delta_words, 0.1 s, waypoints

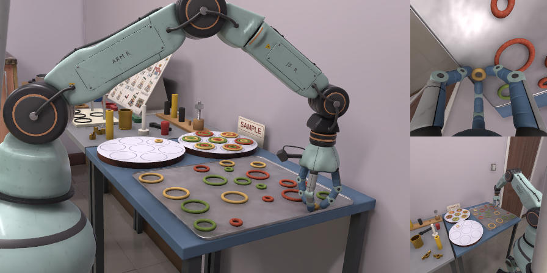R 286 401 919, 0 100 0, 51 0 86, 29, tips 0 -22 146, 20 11 146, -20 11 146. Base. Camera 419, 1 26 96, 100 -5 0

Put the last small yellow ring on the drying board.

R right 0 tipaway 0 close 5t500503500i497499500m502499500 B500500500
